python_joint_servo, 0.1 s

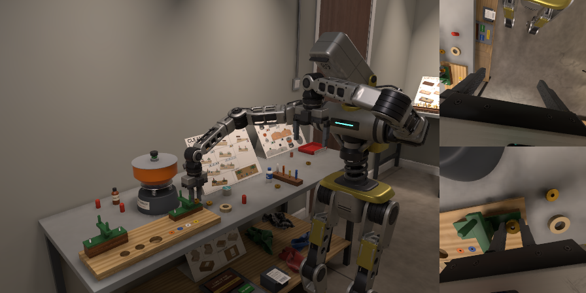R joints 82 58 -107 63 97 -67 -88, 491 -461 77, 0 0 -100, -100 -4 0, 27. L joints 116 8 -79 106 -61 96 -79, 277 -38 392, 0 0 -100, 0 100 0, 110. Torso joints 474. Base. Camera 1317 659 773, -62 -72 -31, -75 66 -3
right.servo_j([1.424, 1.005, -1.859, 1.096, 1.698, -1.165, -1.536])
right.gripper.move(0.027)
left.servo_j([2.028, 0.147, -1.385, 1.845, -1.065, 1.671, -1.372])
left.gripper.move(0.110)
torso.move(0.474)
base.move(0.000, 0.000, 0.000)

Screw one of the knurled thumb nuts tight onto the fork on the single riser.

right.servo_j([1.426, 1.005, -1.862, 1.094, 1.704, -1.173, -1.069])
right.gripper.move(0.000)
left.servo_j([2.028, 0.147, -1.385, 1.846, -1.064, 1.670, -1.371])
